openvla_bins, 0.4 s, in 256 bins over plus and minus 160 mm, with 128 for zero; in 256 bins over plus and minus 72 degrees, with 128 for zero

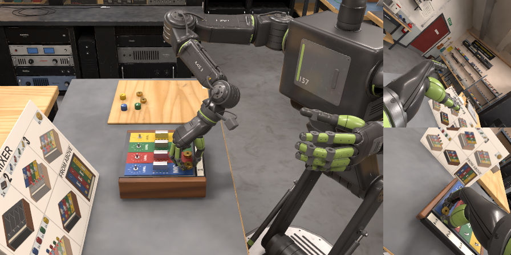R -9 101 1095, 0 84 54, -96 16 -24, 17, tips 15 30 124, 24 62 125, 6 62 124, -10 43 56, -22 42 51. L 195 -3 667, -95 -24 17, 26 -41 87, 96, tips 15 12 123, 21 -106 124, 4 -106 125, -13 -107 122, -28 -104 102. Base. Camera 782, 2 -83 -55

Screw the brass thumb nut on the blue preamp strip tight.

128 128 128 128 184 165 8 126 120 130 129 132 129 128 132 129 128 128 128 128 128 128 128 129 128 128 128 128 255 128 128 128 128 128 128 128 128 128 128 128 128 128 128 128 128 128 128
